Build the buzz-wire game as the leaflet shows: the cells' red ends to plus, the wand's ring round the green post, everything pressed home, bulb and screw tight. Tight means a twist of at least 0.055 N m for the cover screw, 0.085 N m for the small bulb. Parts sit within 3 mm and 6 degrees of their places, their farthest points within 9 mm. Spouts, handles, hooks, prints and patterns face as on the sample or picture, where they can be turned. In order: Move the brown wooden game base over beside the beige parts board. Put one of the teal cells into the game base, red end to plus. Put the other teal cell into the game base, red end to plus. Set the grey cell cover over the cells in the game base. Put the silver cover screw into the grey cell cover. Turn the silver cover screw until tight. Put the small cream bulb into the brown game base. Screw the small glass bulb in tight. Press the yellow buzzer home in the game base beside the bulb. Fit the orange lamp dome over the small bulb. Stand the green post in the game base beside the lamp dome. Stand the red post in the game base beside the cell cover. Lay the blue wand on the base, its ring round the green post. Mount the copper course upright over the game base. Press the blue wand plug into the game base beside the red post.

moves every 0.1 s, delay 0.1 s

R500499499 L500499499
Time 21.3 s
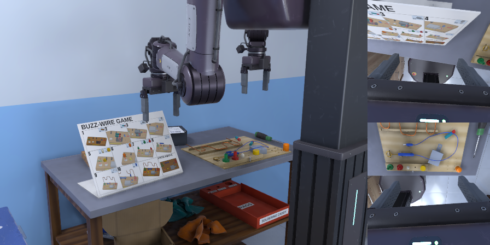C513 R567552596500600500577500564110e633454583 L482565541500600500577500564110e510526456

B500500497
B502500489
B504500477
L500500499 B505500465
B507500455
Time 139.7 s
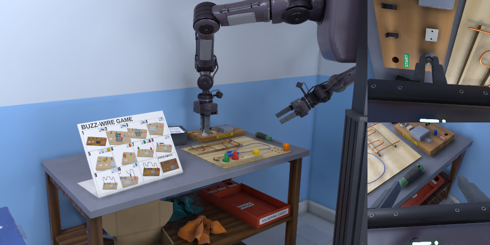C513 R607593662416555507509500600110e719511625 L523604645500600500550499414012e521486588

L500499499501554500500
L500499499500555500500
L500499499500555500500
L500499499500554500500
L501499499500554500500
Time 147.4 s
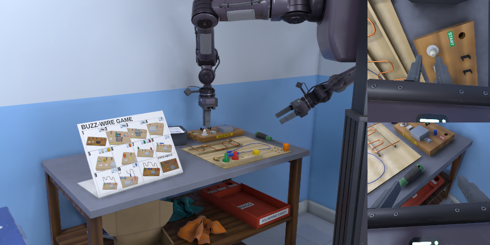C513 R607594662416555507509500600110e719511625 L525595642500600500480500598032e519481585

L534482454500503500500
L538491449500503500500e497492464
L539497447500503500500e499495467
L539502447500503500500e502494472
L538506449500503499500e502493480
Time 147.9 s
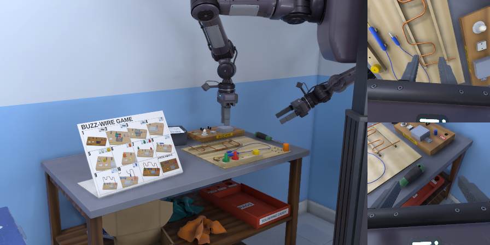C513 R607593662416554507509500600110e719511625 L544589616499600500486500599036e518475564

L538512448499503499500
L537515450500503500500
L533518455500503500500e498498517
L528520462500503500500e498501528
L520518472e498508526
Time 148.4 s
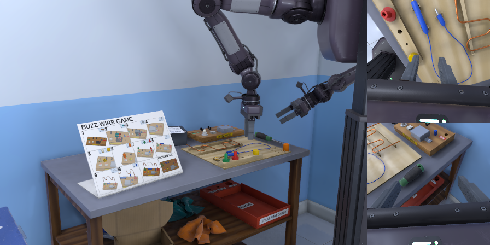C513 R607593662416554507509500600110e719511625 L563597590499600500492500600036e518472561

L513513483500501499500
L506507491
hold
hold
hold
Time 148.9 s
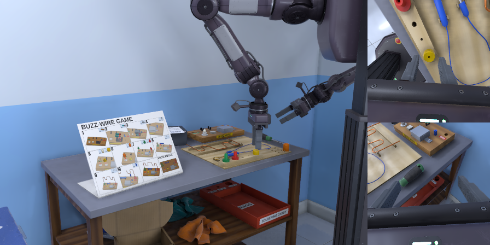C513 R607593662416555507509500600110e719511625 L568602583500600500493500600036e517475569

hold
hold
L501500500
hold
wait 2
L500504499
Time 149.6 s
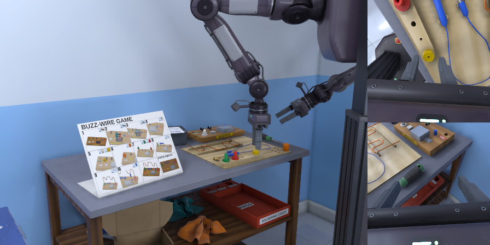C513 R607593662416555507509500600110e719511625 L568602584500600500493500600036e517475569

L500509499501501501500
L500511499
L500509499500500500500
L501506499
L501504499
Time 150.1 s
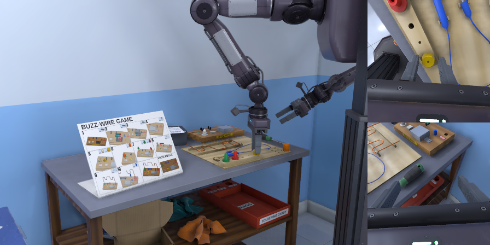C513 R607593662417555507509500600110e719511625 L568607584500600500494500600036e518478572

hold
hold
L501499499500500500480
hold
hold
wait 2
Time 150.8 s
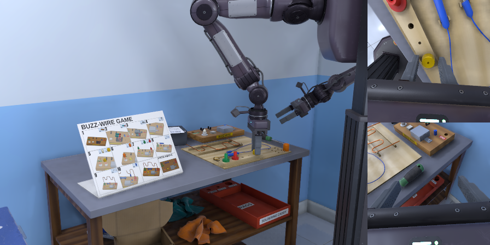C513 R607593662416555507509500600110e719511625 L568608584500600500494500600031e518479573

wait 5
L501500498
hold
hold
hold
L500494499
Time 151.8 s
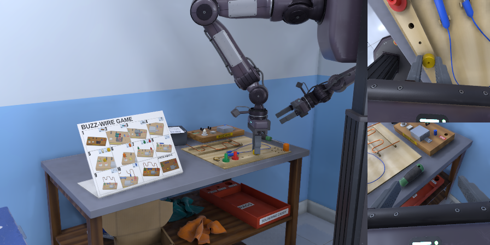C513 R607593662416555507509500600110e719511625 L568608584500600500494500600023e518479574

L500489501
L500485514499498498500
L500483529498496495500
L501481542497495493500
L505481551497494492500
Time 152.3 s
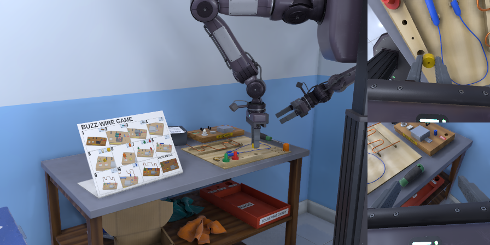C513 R607593662416554507509500600110e719511625 L568602590504600499491502600023e517475570

L510482555497493492500
L514484555497493492500
L518487555497493492500
L521490554498493491500
L525492554498493491500
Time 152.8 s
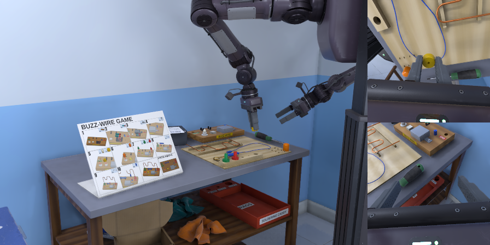C513 R607593662416555507509500600110e719511625 L573593620520598494479510597023e519480580

L528494553498494491500e513514541
L532497551499494491500e516512542
L534499549500493492500
L533501541499494493500
L531503533499495493500
